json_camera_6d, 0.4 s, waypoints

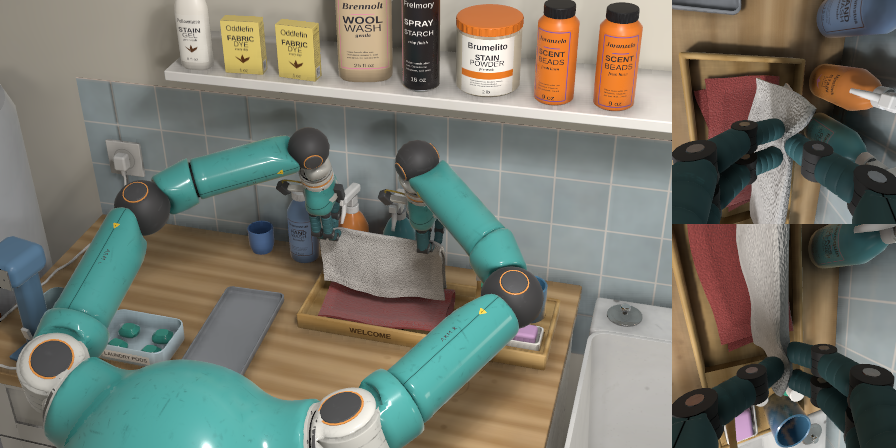R 174 32 1917, 17 58 80, 28 -81 52, 0, tips 0 -9 145, 12 9 147, -12 9 147. L -7 6 1977, 17 58 80, 27 -80 53, 0, tips 0 9 144, 12 -8 145, -12 -8 145. Base. Camera 1258, -5 -84 -54
{"right": {"position": [0.174, 0.032, 1.917], "rotation": [-0.946, -0.134, 0.296, 0.278, -0.805, 0.524], "gripper": 0.000, "thumb": [0.000, -0.009, 0.145], "index": [0.012, 0.009, 0.147], "middle": [-0.012, 0.009, 0.147]}, "left": {"position": [-0.007, 0.006, 1.977], "rotation": [-0.949, -0.122, 0.292, 0.267, -0.805, 0.530], "gripper": 0.000, "thumb": [0.000, 0.009, 0.144], "index": [0.012, -0.008, 0.145], "middle": [-0.012, -0.008, 0.145]}, "base": [0.000, 0.000, 0.000]}

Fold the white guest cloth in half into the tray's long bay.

{"right": {"position": [0.196, 0.019, 1.976], "rotation": [-0.946, -0.136, 0.295, 0.258, -0.865, 0.430], "gripper": 0.000, "thumb": [0.000, 0.007, 0.137], "index": [0.012, -0.004, 0.141], "middle": [-0.012, -0.004, 0.141]}, "left": {"position": [0.014, -0.008, 2.036], "rotation": [-0.949, -0.121, 0.292, 0.245, -0.865, 0.437], "gripper": 0.000, "thumb": [0.000, -0.003, 0.138], "index": [0.012, 0.001, 0.141], "middle": [-0.012, 0.001, 0.142]}, "base": [0.000, 0.000, 0.000]}
